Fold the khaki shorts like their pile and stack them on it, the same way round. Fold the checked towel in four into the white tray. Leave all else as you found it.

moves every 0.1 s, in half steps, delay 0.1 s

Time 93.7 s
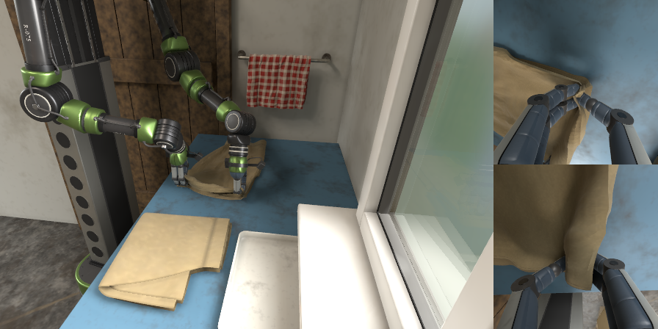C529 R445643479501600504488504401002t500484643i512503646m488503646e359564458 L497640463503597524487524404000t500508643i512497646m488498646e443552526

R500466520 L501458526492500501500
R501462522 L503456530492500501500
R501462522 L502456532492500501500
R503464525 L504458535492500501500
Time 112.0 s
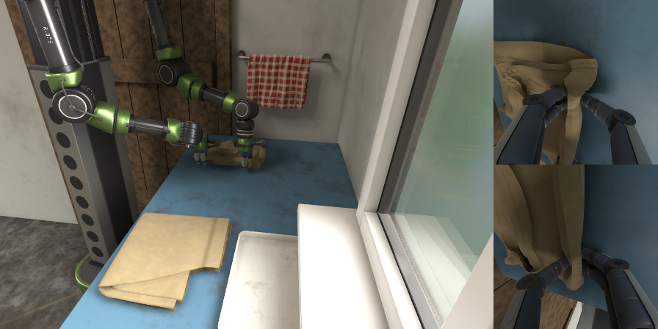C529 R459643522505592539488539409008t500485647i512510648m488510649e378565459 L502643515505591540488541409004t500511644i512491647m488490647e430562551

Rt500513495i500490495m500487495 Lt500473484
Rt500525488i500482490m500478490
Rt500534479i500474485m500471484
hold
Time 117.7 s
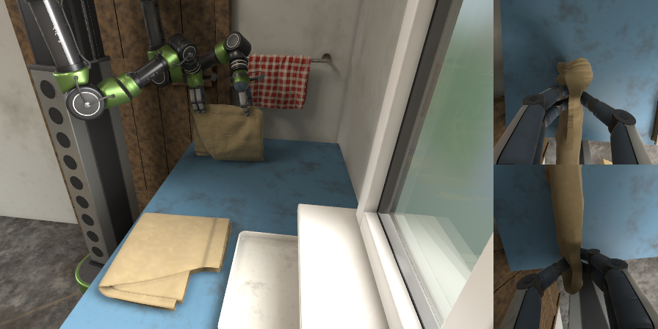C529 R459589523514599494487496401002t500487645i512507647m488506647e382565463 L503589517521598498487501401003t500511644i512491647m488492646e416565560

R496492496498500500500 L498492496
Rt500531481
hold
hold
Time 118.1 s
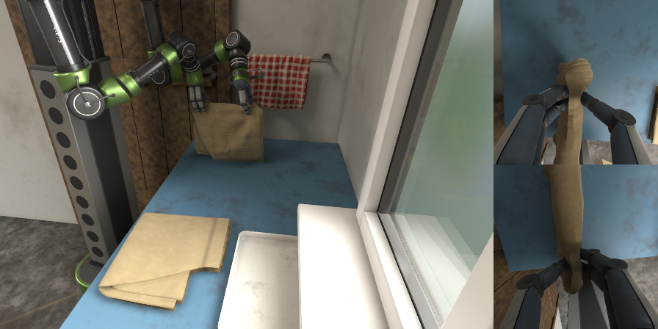C529 R459588522514599493487495401002t500487645i512507647m488506647e382565463 L503588516522598497487500401003t500511644i512491647m488492646e416565560

L498498500
hold
R498494502 L498494500
R498482502e500484500 L498482500e502484500
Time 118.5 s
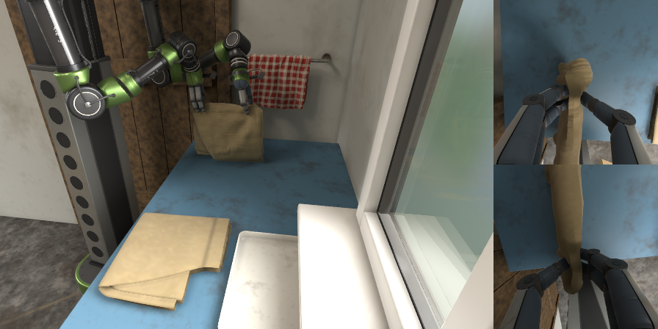C529 R459588522514599493487495401002t500487645i512507647m488506647e383565463 L503588516522598497488500401003t500511644i512491647m488492646e416565560

R498464500e500466500 L498464500e502466500
R496444500e500450500 L498444500e502450498
R496432500e502444502 L498434500e504444498
R496432500e504444502 L498432500e504442498
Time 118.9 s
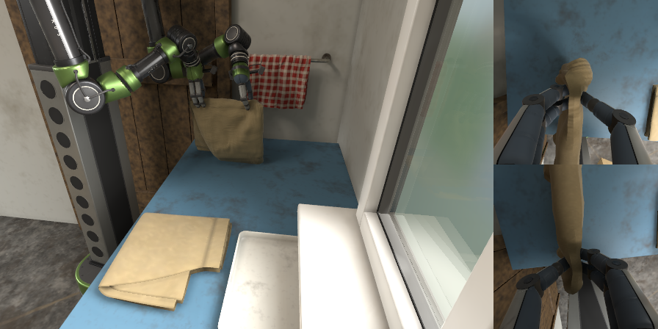C529 R459582522514599493487495401002t500487645i512507647m488506647e383561463 L503582516522598497488500401003t500511644i512491647m488492646e417561560

R496436500e502444502 L498436500e504444498
R498440500e502444500 L498440500e502444498
R498442500e500444500 L498442500e502444500
R498444500e500444500 L498444498e500444500
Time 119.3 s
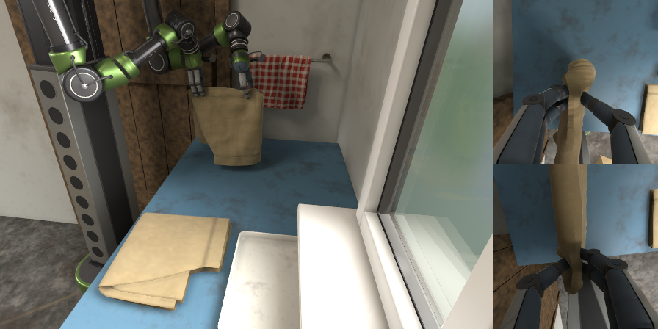C529 R459572522514599493487495401002t500487645i512507647m488506647e383552464 L503572516521598497488500401003t500511644i512491647m488492646e417552560

R496446500e498444500 L498446498e500444500
R496454500e496444498 L498454498e498444502
R496468500e494456497 L498468500e496456502
hold
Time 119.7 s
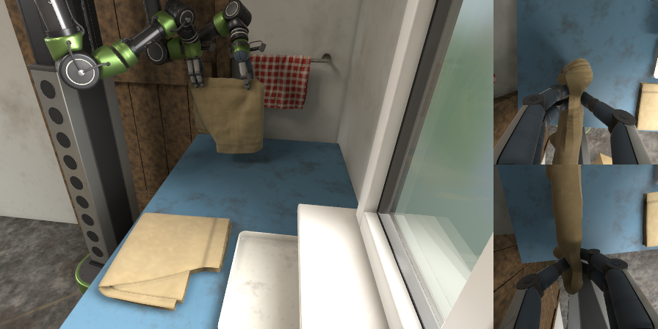C529 R459564522514599493487495401002t500487645i512507647m488506647e383543464 L503564516522598497488500401003t500511644i512491647m488492646e417543560

hold
hold
hold
hold
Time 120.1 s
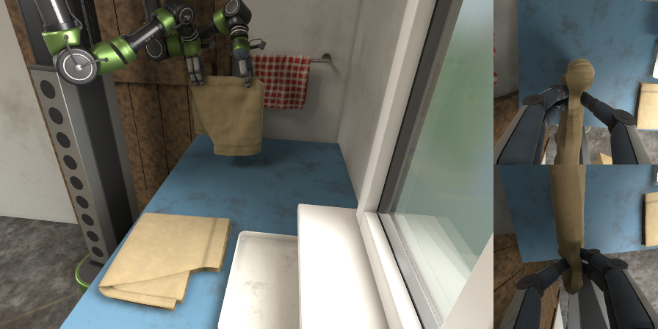C529 R459563522514599493487495401002t500487645i512507647m488506647e383540463 L503563516521598497487500401003t500511644i512491647m488492646e416540560

hold
B500496501
B500489503
B501482506
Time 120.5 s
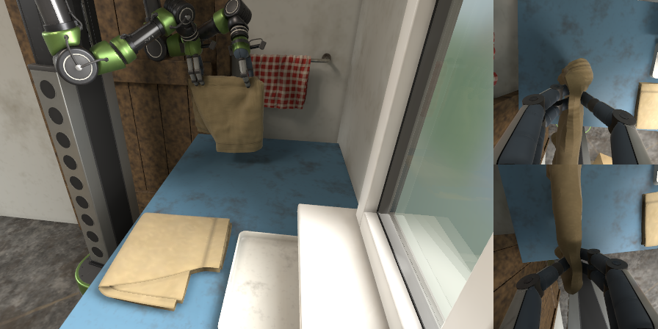C529 R459563522514599493487495401002t500487645i512507647m488506647e382540463 L503563516521598497488500401003t500511644i512491647m488492646e416540560

R495496493 B501475508
L495496491 B502469509
B502462511
B503457513
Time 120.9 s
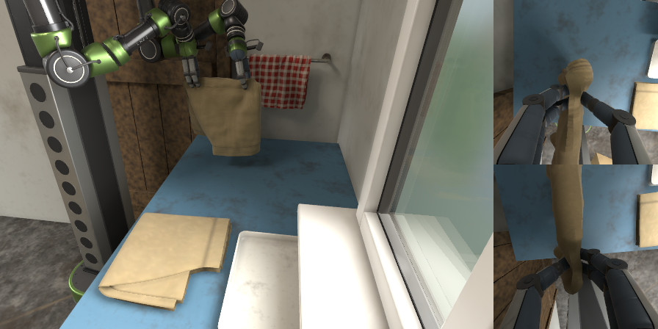C529 R456563513514599493489495401002t500487645i512507647m488506647e381540454 L500563508522598498490500401003t500511644i512491647m488492646e413540552

B502451515
B503446516
B503441517
B504437518
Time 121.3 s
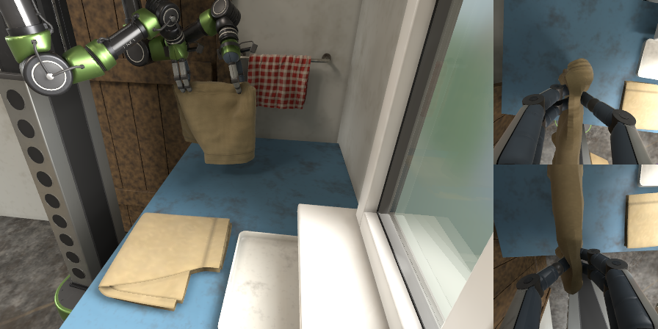C529 R450563497514599494494495400002t500487645i512507647m488506647e378540436 L494563494522598499494500400003t500511644i512491647m488492646e406540535

B504434520
B504431521
B504428522
B505426522
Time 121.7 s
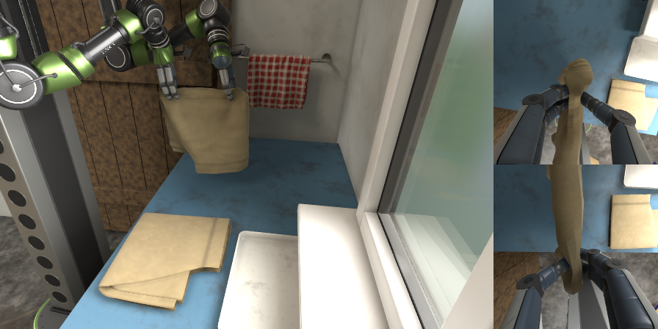C529 R444563474515599495499495400002t500487645i512507647m488506647e376540410 L489563474522598500500500400003t500511644i512491647m488492646e399540510

B505424523
B505424522
B504424523
B505425522
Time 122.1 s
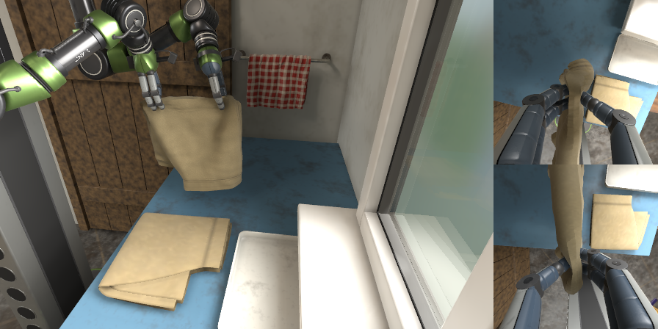C529 R439563449515599496506495400002t500487645i512507647m488506647e376540380 L483563451522598501506500400003t500511644i512491647m488492646e391540482

B504426522
B504428521
B504431521
B504434520
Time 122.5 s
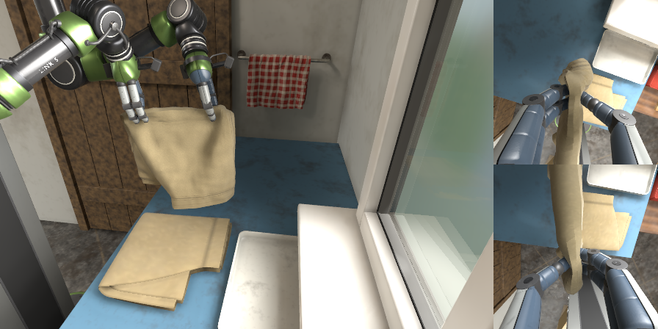C529 R436563424515599497512495401002t500487645i512507647m488506647e376540351 L480563429522598503513500401003t500511644i512491647m488492646e386540454

B504437519
B504441518
B503446516
B502452514
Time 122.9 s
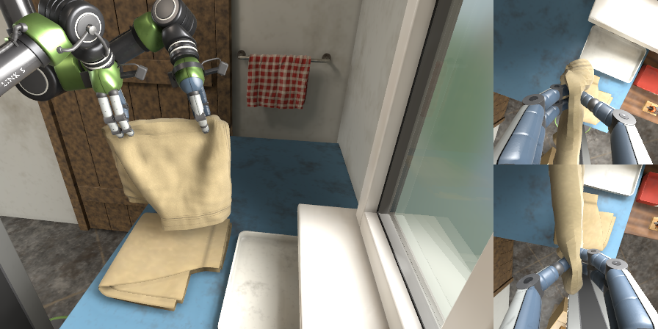C529 R434563402515599498517495402002t500488645i512507647m488506647e379540326 L478563410521598504518500402003t500511644i512491647m488492646e383540429

B502458513
B502464511
B502469509
B501476507
